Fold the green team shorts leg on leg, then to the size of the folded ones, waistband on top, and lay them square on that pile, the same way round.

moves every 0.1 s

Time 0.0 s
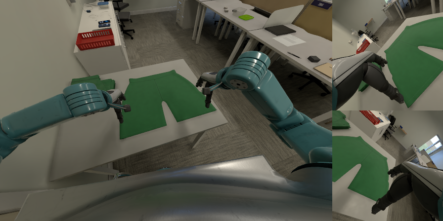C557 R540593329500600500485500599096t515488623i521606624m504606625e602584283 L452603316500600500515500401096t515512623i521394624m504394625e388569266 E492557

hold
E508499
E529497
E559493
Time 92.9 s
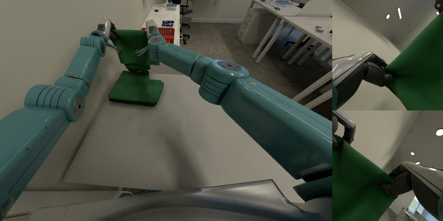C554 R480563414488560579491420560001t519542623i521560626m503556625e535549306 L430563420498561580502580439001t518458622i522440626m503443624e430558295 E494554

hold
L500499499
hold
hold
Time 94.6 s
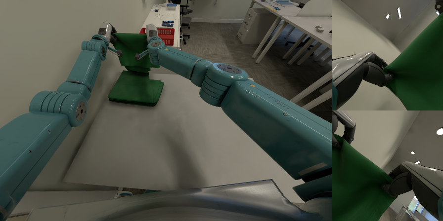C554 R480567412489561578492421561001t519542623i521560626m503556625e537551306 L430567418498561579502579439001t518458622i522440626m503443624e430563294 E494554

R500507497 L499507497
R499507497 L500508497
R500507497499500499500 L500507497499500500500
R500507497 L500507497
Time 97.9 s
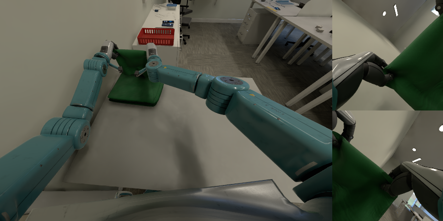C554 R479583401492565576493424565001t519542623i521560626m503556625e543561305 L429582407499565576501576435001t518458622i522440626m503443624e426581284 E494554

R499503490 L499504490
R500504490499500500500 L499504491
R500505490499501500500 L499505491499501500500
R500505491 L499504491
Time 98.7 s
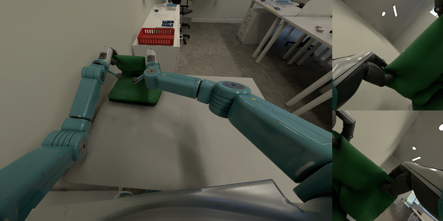C554 R479587393494566574495425566001t519542623i521560626m503556625e547565305 L429586399500566575500575434001t518458622i522440626m503443624e423588277 E494554

R500505491 L499505491
R500505492500501500500 L500505492
R499505492499501500500 L499506492499499500500
R499506491 L499506492
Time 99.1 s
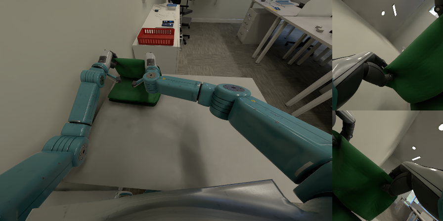C554 R478589390494567574495426567001t519542623i521560626m503556625e548567304 L428589395499567574501574433001t518458622i522440626m503443624e423592274 E494554

R500506491 L500506492
R500506492500501500500e502501500 L500505492
R499505492499501500500 L500506491499500500500
R499505492 L499506492
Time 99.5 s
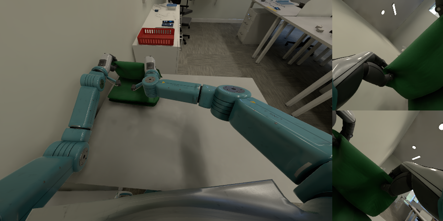C554 R478592386495568574496426567001t519542623i521560626m503556625e548567304 L428591392499568574501574432001t518458622i522440626m503443624e422594270 E494554

R500505493 L499505493
R500505494500501500500 L499505494
R500504495 L500503495
R499503496 L500503496
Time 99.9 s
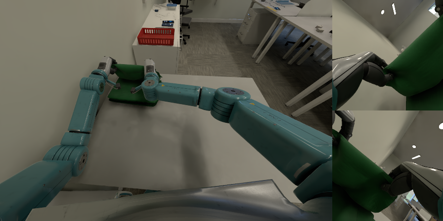C554 R478594383495568573496427568001t519542623i521560626m503556625e549569303 L428593389499568574501574432001t518458622i522440626m503443624e422596268 E494554

hold
hold
hold
Lm502512494
hold
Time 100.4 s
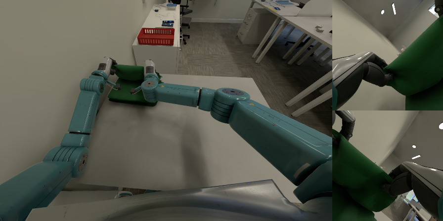C554 R478594383495568573496427568001t519542623i521560626m503556625e549569303 L428594389499568574501574432001t518458622i522440626m504443624e422597267 E494554

hold
R500500498 L500500499
R500501497 L500501498499501500500
R500503496499501500500 L499503496
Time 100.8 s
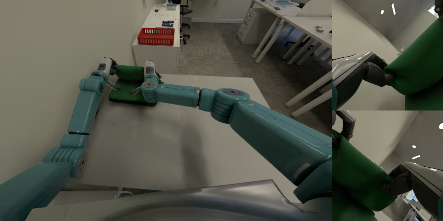C554 R478594382496568573496427568001t519542623i521560626m503556625e549570303 L428594388500568573500573432001t518458622i522440626m505443624e421597267 E494554

R500504495 L499504495
R500505493 L500506493
R500506492500501500500 L500507492
R500507492 L500507492499501500500
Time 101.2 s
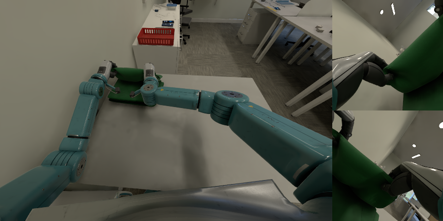C554 R478597379496569573497427569001t519542623i521560626m503556625e549571302 L428597385500569573500573431001t518458622i522440626m505443624e421598264 E494554

R499506492499501500500 L500506492
R500506492 L500506492
R500506491499501500500 L500506492
R500507492 L499506492499501500500
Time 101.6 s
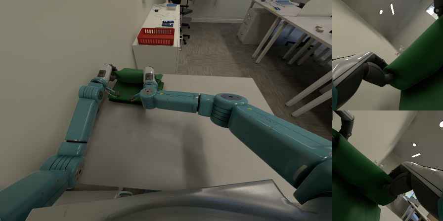C554 R478600376497570572498428570001t519542623i521560626m503556625e549573301 L428600382501569572500572431001t518458622i522440626m505443624e420600261 E494554

R499506492499501499500 L499506492
R499506492 L500506492t502467482
R500506491500502500500 L500506492499501500500
R500506491 L499506492
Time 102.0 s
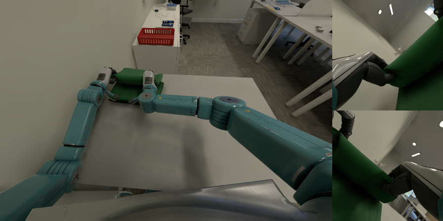C554 R478603372499570571499429570001t519542623i521560626m503557625e548575300 L427602378502570571498571430001t518457622i522440626m505443625e418602258 E494554

R499506491499501500500 L499507491m499513494
R499505492499501500500e499501499 L500506491t502467481
R500505492499502500500e498501499 L500505492499501500500
R500505492e498502498 L499505492
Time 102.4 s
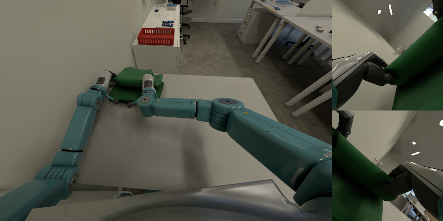C554 R477605369500571570500430571001t519542623i521560626m503557625e548576299 L427605375502571570498570429001t518457622i522440626m503443625e417603254 E494554

R499506491499502500500 L499506492499501500500
R499506491 L499506491
R499506492499502500500 L499506491499501500500
R500506492 L499505492
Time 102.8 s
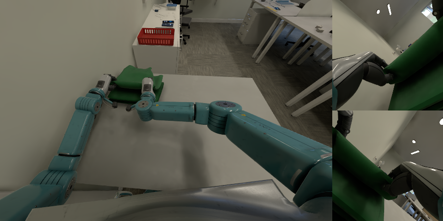C554 R477608365502572569502431572001t519542623i521560626m503557625e547578298 L427608371503572569497570428001t518457622i522440626m503443625e415604251 E494554

R500505492499502500500 L500505492499501500500
R500506491 L500505492
R499505491499502500500 L499506491
R499505492 L499506492499501500500
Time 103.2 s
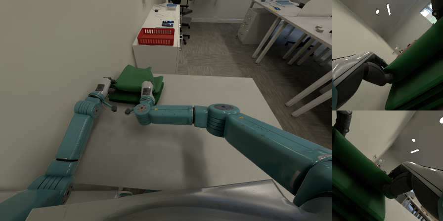C554 R477610362503573568504432573001t519542623i521560626m503557625e546580296 L427610368504572569496569428001t518458622i522440626m503443625e414605247 E494554

R499504493 L499504493
R500504495500501500500 L500503495
R500502496 L500502496
hold
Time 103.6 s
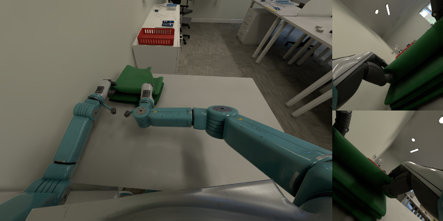C554 R477611360504573568504432573001t519542623i521560626m503557625e545581295 L427611366504573568496568427001t518458622i522440626m503443625e413605245 E494554

hold
R500500500
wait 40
Le506503500
Le513506500
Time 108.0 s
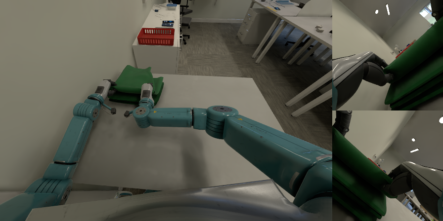C554 R477612360504573568504432573001t519542623i521560626m503557625e545581295 L427611366504573568496568427001t518458622i522440626m503443625e414605245 E494554

Le519507500
Le521506501
Le518505501
hold
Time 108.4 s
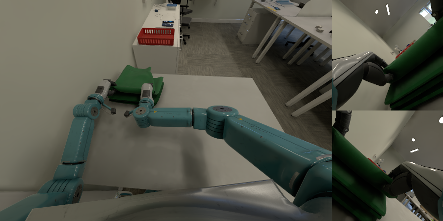C554 R477611360504573568504432573001t519542623i521560626m503557625e545581295 L427611366504573568496568427001t518458622i522440626m503443625e421608245 E494554

hold
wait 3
L500500499
R500500499
R500501498 L499500498
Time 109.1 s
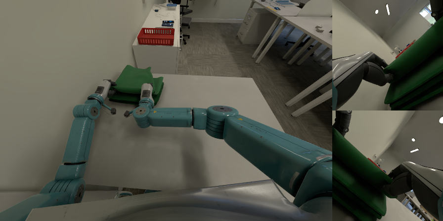C554 R477611360504573568504432573001t519542623i521560626m503557625e545581295 L427611365504573568496568427001t518458622i522440626m503443625e422608245 E494554

R499501498 L499500497
R499501498 L499501496500499500500
R499500498500499500500 L499501496
R499500497 L499501496500499500500
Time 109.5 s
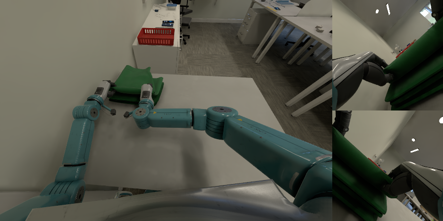C554 R476612359504573568504432573001t519542623i521560626m503557625e545582295 L426612364504573568496569427001t518458622i522440626m503443625e422609244 E494554

R500501498 L499501496
R500501498 L499501496500499500500
R499501498500499500500 L499501496
R499501498 L499501496
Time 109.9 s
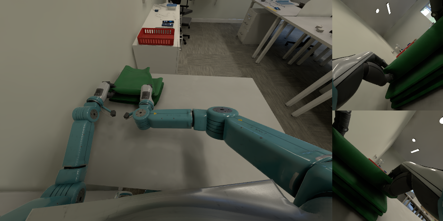C554 R476612358503573568503432573001t519542623i521560626m503557625e546582295 L426612362503573568497568427001t518458622i522440626m503443625e423609242 E494554

R499501498 L498501496500499500500
R499501498 L498501496e498500496
R499501498500499500500 L499500497e496500497
L499500498e497500498
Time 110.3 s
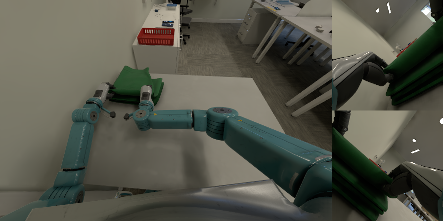C554 R476613357502573568502432573001t519542623i521560626m503557625e546582295 L425612361503573568498569427001t518458622i522440626m503443625e422610240 E494554

R500500499 L500500498e499500498
L500500499500499500500e500500499
L500500499
hold
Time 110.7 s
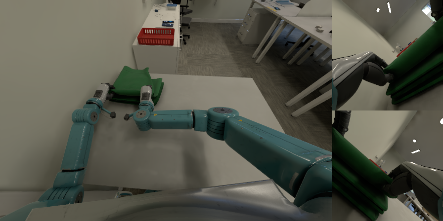C554 R476613357502573568502432573001t519542623i521560626m503557625e546583295 L425613361502573568498568427001t518458622i522440626m503443625e422610240 E494554

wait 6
Rt501531483i498473488m501488494 Lt502470483i498528487m502512494
R500499500t499517493i499483494m501494497 Lt500484493i498517493m502506497
R500498500t497497500i499496498m501502499 L500498499t498503500i500504498m501498500
R500497500t496493501i499499499m501502500 Lt497508502i501501499m501498500
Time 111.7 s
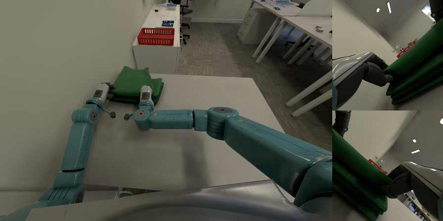C554 R476612357502573568502432573005t518539623i521560626m504559625e546582295 L425612360502573568498569427005t517461623i521440626m504441625e422610240 E494554

R500498499t496487501i500504499m501507499 L499498499t497513502i501496499m500493500
R500498499t497492501i500502500m501504500 L500498499t497508501i500498500m500497500
R500498498t498489500i500507500m500507500 L500497499t498511500i500493500m500493500
R500498498t499497500i500503500m500503500 L500498498t500503500i500498500m500498500
